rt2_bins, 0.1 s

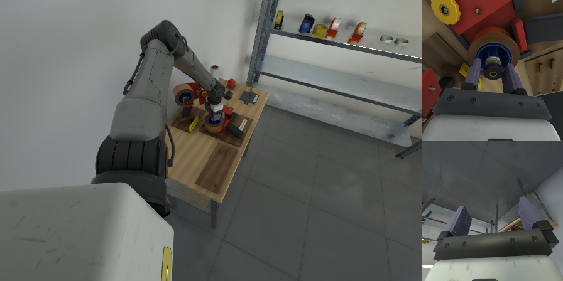R 596 -165 423, 7 10 -99, -98 -16 -8, 94. L 228 730 105, 0 0 -100, 37 -93 0, 43. Base. Head 86 54. Camera 165 73 788, 4 58 -81, 100 -7 0

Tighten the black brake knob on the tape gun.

0 128 128 128 128 128 128 0 128 128 128 128 128 165 246 128 128 128 128 128
